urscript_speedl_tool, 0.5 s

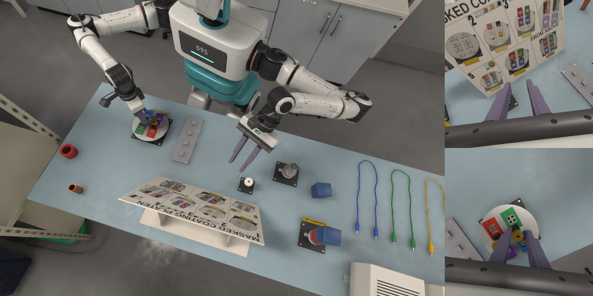R -303 831 495, 0 100 0, -60 0 80, 32. L 83 719 258, -39 82 -43, -74 0 67, 36. Base. Camera 910, 4 92 40, 100 -4 0

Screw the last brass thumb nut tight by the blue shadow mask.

speedl(in_tool([0.000, 0.000, -0.001, 0.00, 0.00, -2.06]), a=5) # right
rq_move(190) # right
speedl(in_tool([0.000, 0.000, 0.000, 0.00, 0.00, 0.00]), a=5) # left
rq_move(183) # left
set_base([0.000, 0.000, 0.000])
